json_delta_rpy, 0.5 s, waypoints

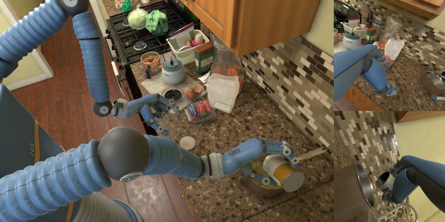R 942 -333 1089, 65 -60 -47, 72 28 64, 72, tips 27 24 198, 37 121 200, 7 122 199, -22 120 193. L 666 68 1068, 52 -58 -62, -74 -67 0, 66, tips 26 -12 198, 27 -138 200, 11 -70 120, -18 -64 106. Camera 526 -594 1914, 13 65 -75, 93 -34 -13

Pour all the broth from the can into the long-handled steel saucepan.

{"right": {"position": {"x": -0.1, "y": 0.0, "z": 0.0}, "rotation": {"roll": 0.0, "pitch": 0.0, "yaw": 0.2}, "grip": 0.37, "thumb": {"thumb_x": 2.5, "thumb_y": 41.2, "thumb_z": -8.1}, "index": {"index_x": -0.4, "index_y": -25.8, "index_z": -5.1}, "middle": {"middle_x": 0.2, "middle_y": -9.5, "middle_z": -2.1}, "ring": {"ring_x": 0.2, "ring_y": -4.3, "ring_z": -0.7}}, "left": {"position": {"x": -0.2, "y": -0.2, "z": -0.1}, "thumb": {"thumb_x": -0.2, "thumb_y": -0.3, "thumb_z": 0.0}, "middle": {"middle_x": 0.5, "middle_y": 0.4, "middle_z": 0.2}, "ring": {"ring_x": 0.0, "ring_y": -0.7, "ring_z": -0.4}}}
